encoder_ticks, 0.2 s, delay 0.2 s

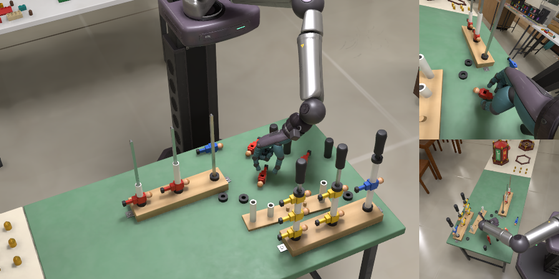R joints -43 92 -58 71 35 64 136, 569 -29 56, 23 -21 -95, -68 -74 0, 22, tips 15 21 125, 15 72 125, 7 43 74, -10 41 66, -21 39 59. Torso joints 805. Base. Camera 1781 -709 1464, -68 28 -68, 41 91 -4
1560,3095,1386,2855,2442,2772,3591,22,15,21,125,15,72,125,7,43,74,-10,41,66,-21,39,59,805,0,0,2048

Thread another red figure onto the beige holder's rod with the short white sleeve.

1566,3109,1394,2860,2446,2748,3586,22,15,21,125,15,72,125,7,43,74,-10,41,66,-21,39,59,805,0,0,2048
